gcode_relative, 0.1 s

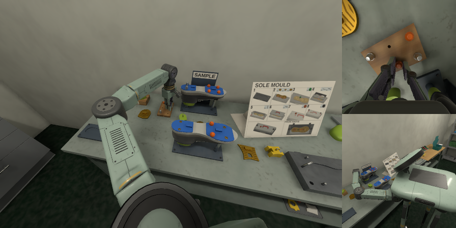R 813 -128 837, 0 0 -100, 64 -77 0, 17. Base. Head -12 45. Camera 235 -17 1351, 69 -15 -71, -21 -98 0

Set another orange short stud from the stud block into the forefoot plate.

G91 G1 X-0.1 Y-0.2 Z19.7 A0.0 B0.0 C0.0 S0.0
